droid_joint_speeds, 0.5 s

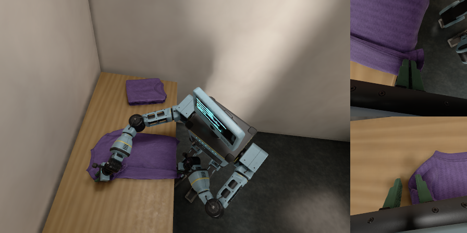R joints 95 40 -79 68 43 -69 -107, 695 -404 75, 46 -35 -82, -61 -79 0, 29. L joints 95 6 -109 127 45 -81 -9, 259 -54 26, 19 -23 -95, -67 68 -30, 3. Torso joints 427. Base. Camera 836 125 1436, -52 -30 -80, -66 73 16

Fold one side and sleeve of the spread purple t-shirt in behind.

[-0.10, -0.08, -0.02, -0.17, -0.06, 0.15, 0.02, 0.74, 0.00, 0.00, 0.00, 0.00, 0.00, 0.00, 0.00, 1.00, 0.000, 0.000, 0.000, 0.000]
